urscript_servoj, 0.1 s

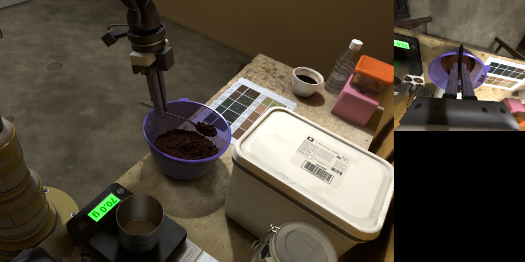R joints -21 25 24 87 -6 28 16, 489 173 120, 25 4 -97, -17 99 0, 7. Camera 792 -254 558, -32 65 -68, 82 55 14
servoj([-0.3625, 0.4429, 0.4275, 1.5218, -0.1030, 0.4959, 0.2792])
rq_move(233)

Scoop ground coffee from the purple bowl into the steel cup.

servoj([-0.3684, 0.4038, 0.4408, 1.5565, -0.1305, 0.4603, 0.3096])
rq_move(255)
